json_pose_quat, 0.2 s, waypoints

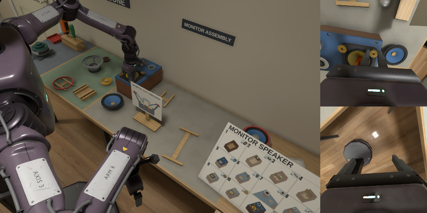R 302 -312 193, 0 0 -100, 0 -100 0, 110. L 554 312 148, 0 0 -100, -87 -50 0, 22. Base. Camera 213 -673 979, 33 62 -71, 89 -45 2
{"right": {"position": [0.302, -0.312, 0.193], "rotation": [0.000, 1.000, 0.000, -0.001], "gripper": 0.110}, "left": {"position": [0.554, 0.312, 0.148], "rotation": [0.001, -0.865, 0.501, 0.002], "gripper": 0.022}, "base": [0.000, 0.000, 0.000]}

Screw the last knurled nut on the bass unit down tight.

{"left": {"position": [0.556, 0.312, 0.149], "rotation": [0.001, -0.709, 0.705, 0.002], "gripper": 0.037}}
